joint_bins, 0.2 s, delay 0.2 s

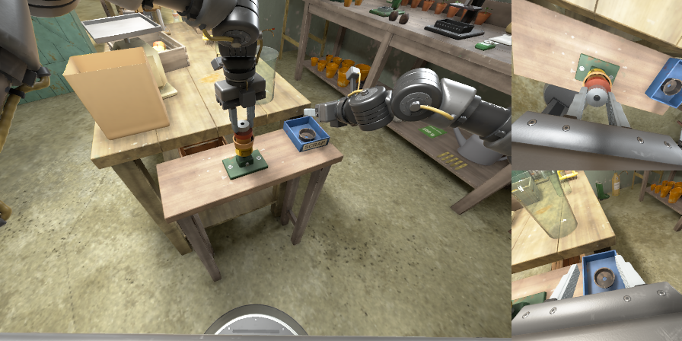R joints 86 43 -82 106 -44 -36 -66, 695 -190 138, 80 29 -52, 34 -94 0, 66. L joints 129 -7 -137 77 -46 48 -155, 584 40 163, 0 0 -100, 48 -88 0, 35. Torso joints 608. Camera 128 1 500, 66 1 -76, 1 -100 0

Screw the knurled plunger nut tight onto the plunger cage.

128 128 128 128 128 128 128 153 128 128 128 128 128 128 128 106 128
